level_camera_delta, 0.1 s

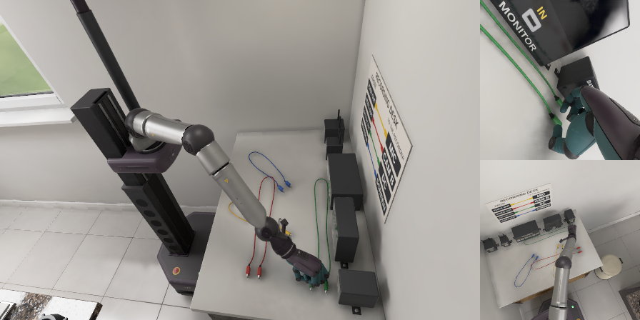R 74 901 343, 3 90 -44, 96 -16 -25, 13, tips 18 27 106, 18 67 108, 7 44 74, -10 40 66, -22 39 59. Base. Camera 911, -12 68 73, 98 18 0

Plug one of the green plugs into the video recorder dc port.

R500504500500500500501t500500500i500500500m500500500r500500500l500500500
